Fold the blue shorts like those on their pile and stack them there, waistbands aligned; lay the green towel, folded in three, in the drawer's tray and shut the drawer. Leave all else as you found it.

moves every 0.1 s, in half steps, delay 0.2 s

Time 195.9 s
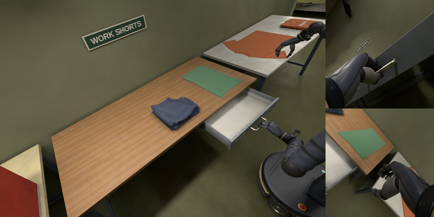C543 R708657524500600500421500562045t515517624i521577625m504577625r487578622l473580609e799637490 L650740431450558565533582452000t516456623i522446626m504450624r488444621l473441610e632698334

L515494479
L515494481
L515494481
L515494481
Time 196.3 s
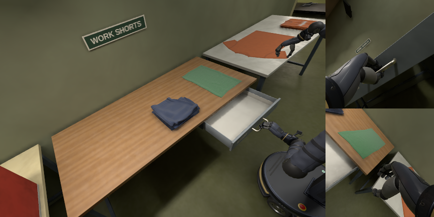C543 R708657524500600500421500562045t515517624i521577625m504577625r487578622l473580609e799637490 L652740429450558565533582453000t516456623i522446626m504450624r488444621l473441610e633698333

L515494479
L515494479
L515494479
L515494481
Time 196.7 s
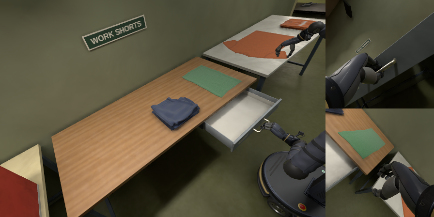C543 R708657524500600500421500562045t515517624i521577625m504577625r487578622l473580609e799637490 L653740427450558565533582453000t516456623i522446626m504450624r488444621l473441610e633698331

L515494481
L515494481
L515494479500502500500
L515494479
